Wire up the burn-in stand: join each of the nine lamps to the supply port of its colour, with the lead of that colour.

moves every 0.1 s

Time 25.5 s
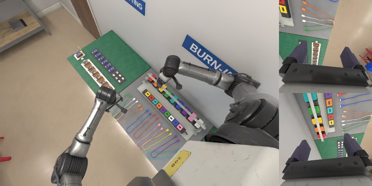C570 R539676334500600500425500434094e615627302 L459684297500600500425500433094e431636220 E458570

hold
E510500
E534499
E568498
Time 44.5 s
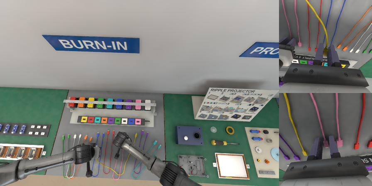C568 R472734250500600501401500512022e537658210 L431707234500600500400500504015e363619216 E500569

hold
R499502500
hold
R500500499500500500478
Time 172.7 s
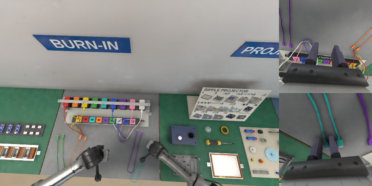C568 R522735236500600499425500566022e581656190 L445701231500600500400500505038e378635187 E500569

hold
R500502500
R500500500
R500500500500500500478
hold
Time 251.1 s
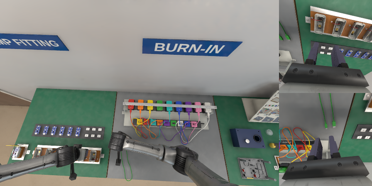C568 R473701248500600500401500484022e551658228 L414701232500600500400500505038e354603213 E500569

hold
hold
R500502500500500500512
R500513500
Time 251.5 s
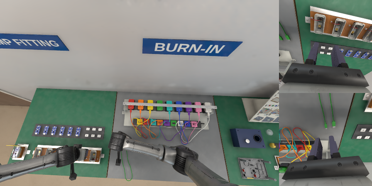C568 R473701248500600500401500484022e551658228 L414701232500600500400500505038e354603213 E500569

R500526500
R501537501
R501540501
R500538500
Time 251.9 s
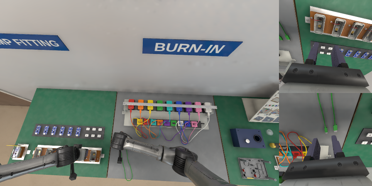C568 R473714248501600500401501484034e550658226 L414701232500600500400500505038e354603213 E500569

R500533499
R499528499
R500522500
R500513501
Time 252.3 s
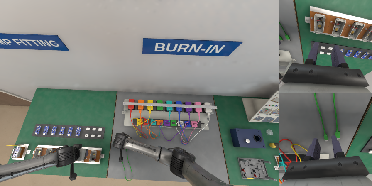C568 R473726248500600499401500484034e548658225 L414701232500600500400500505038e354603213 E500569

hold
hold
hold
R500507500501500501488e500499503
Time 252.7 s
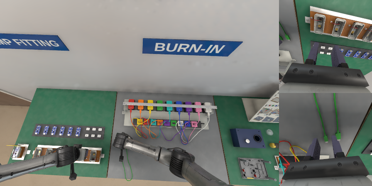C568 R473727248500600500401500484034e547658225 L414701232500600500400500505038e354603213 E500569

R500513500
R501516500
R500515500
R500513500
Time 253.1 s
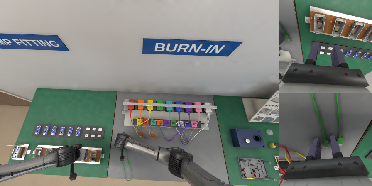C568 R473734248500600500401500484024e546658225 L414701232500600500400500505038e354603213 E500569

R500509500
R500505500
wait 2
R500500500500500500478
hold
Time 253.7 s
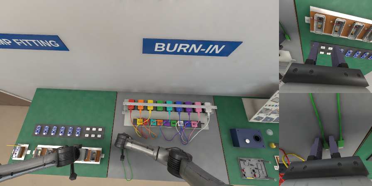C568 R473736248500600500401500484022e545658225 L414701232500600500400500505038e354603213 E500569

hold
hold
hold
hold
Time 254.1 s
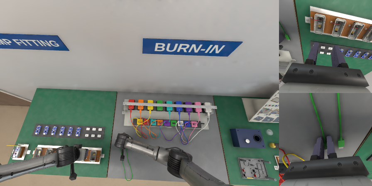C568 R473736248500600500401500484011e545658225 L414701232500600500400500505038e354603213 E500569

hold
hold
R501491497 L514504504501498500500
R501481494 L530508508501496500500
R503469493 L544512512502494500500
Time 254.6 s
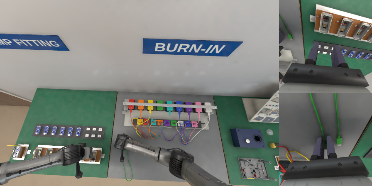C568 R473731247500600500401500484011e547658224 L422703234500600501400500501038e356608214 E500569

R504460494 L549514514502493500500
R509456498500501500500e521502501 L550514514502493500500
R517459503500503500500e525501503 L551514514502493500500
R531467510500506500500e533500503 L551514515502493500500
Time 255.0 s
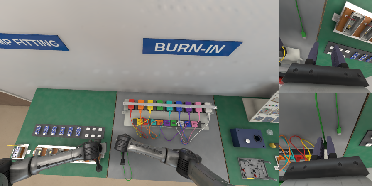C568 R478714247499600501401499487011e555659224 L442708240499600504400500491038e369627217 E500569

R542474516500508500500e539498502 L550515515502492500500
R549479519500509499500e543497501 L548516514502493500500
R549481519500509499500e541495501 L543518512502494500500
R543484517500508499500 L528523508502496500500
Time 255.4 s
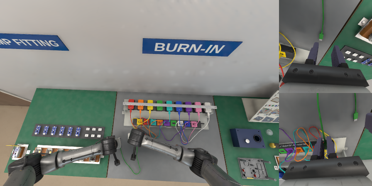C568 R497705254499600501400499499011e571658224 L461716246499600506402500482038e385642221 E500569

R535486514500507500500 L514528504
R520492508 L504529501500499500500e513508502
R508497503 L501524500
L499514500
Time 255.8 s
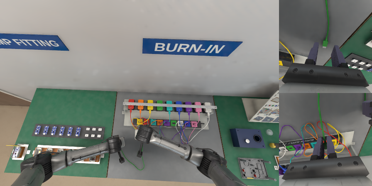C568 R504702257499600501400499504011e580656224 L463726246499600507402500480038e392646221 E500569

hold
L500501499
L500500500
L500501500500500500488
L500506500
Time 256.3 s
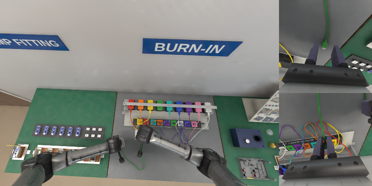C568 R504702257499600501400499504011e580656224 L463727246499600507402500480036e393646221 E500569

L500513501500501500500
L501516500
L501516500
L501513500
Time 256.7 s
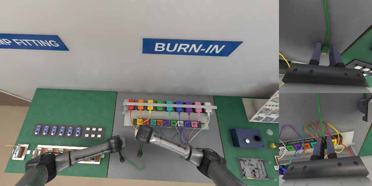C568 R504702257499600501400499504011e580656224 L463734246499600507402500481026e395648221 E500569

L500510500
L500505500
hold
hold
L500500500500500500474
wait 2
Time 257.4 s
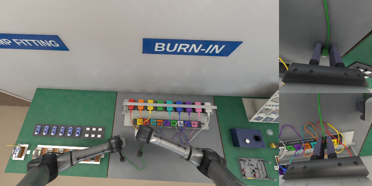C568 R504702257499600501400499504011e580656224 L463736246499600507402500481026e396649221 E500569

hold
hold
hold
hold
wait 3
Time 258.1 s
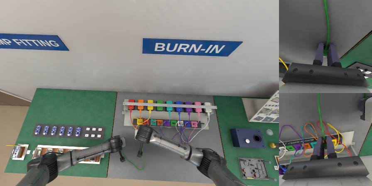C568 R504702257499600501400499504011e580656224 L463736246499600507402500481015e396649221 E500569

R500497506 L501491497501501500500
R500495512 L501480495502504501500
R500492518 L500468495505512502500e485491503
R501492520 L499461497508520503500e482488508
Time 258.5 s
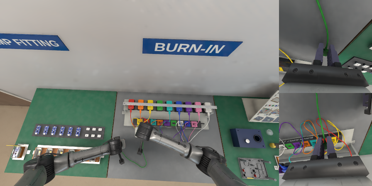C568 R504700261499600501400499504011e579656227 L463728245498599510401499488015e393647220 E500569

R501491521 L500458500511527504500e483487510
R501491521 L501460501512530506500e486489511
R502491521 L504466501513531509500e494493512
R504492520 L507472500513531511500e501498513
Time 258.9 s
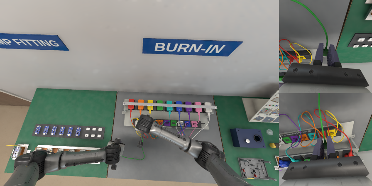C568 R505696269499600501400499504011e578654232 L464712244498596527404490527015e388642225 E500569

R514493516 L510477500513530513500e506500513
R526495511 L510480499513530513500e508501514
R539498506 L511480499513530513500
R547500502 L511480499513529514500
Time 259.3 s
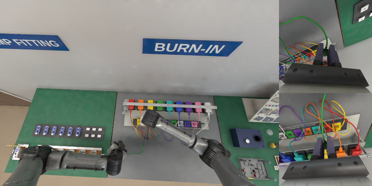C568 R514694274499600501400499504011e585652234 L468703244497589546428466560015e390642230 E500569

R551500499 L511480499513529515500
R551500499 L513481499513528515500e513502518
R545501500 L513485500513526518500
R537500500 L515488501513524521500
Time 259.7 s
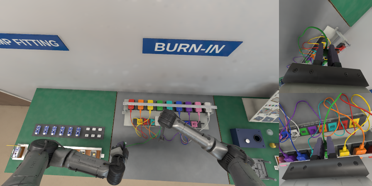C568 R534694274499600501400499504011e602646228 L473695244500578562465442573015e396643237 E500569

R523500499 L516490501513522523500e527510509
L517491501513521524500e522512496
L516491501513521524500e517513485
L516491501514521524500e512513480
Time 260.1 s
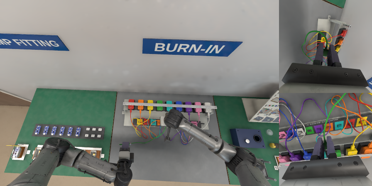C568 R540695274499600501400499504011e607644226 L479692244497565576510424565015e405648237 E500569

L517491501514522524500e510511480
L518492501513521525500e509510480
L516494503513518526500e509509479
L514497506513515527500e509509478
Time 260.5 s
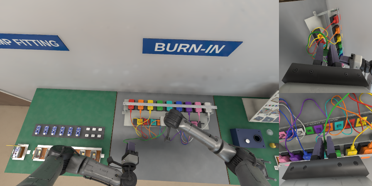C568 R540694274499600501400499504011e607644226 L486688245501549587553426541015e409652228 E500569

L513499508514513529500e511509477
L512500510514511530500e512509477
L512501511514510531500e513507484
L512502511514509531500e514505491
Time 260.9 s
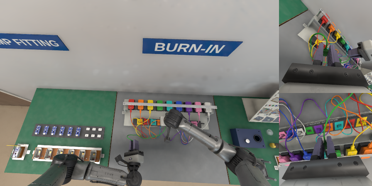C568 R540694274499600501400499504011e607644227 L491688249499531595585450517015e414656220 E500569

L512502511514509531500e514504497
L512501510514509530500e512503504
R500500500 L511501509512509527500e510501510
L509501508510507523500e509500512
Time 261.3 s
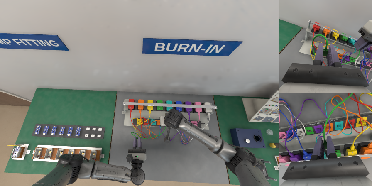C568 R540694274499600501400499504011e607644227 L496689253502511599599488499015e419657221 E500569

L505501505506504513500
hold
hold
B500499500
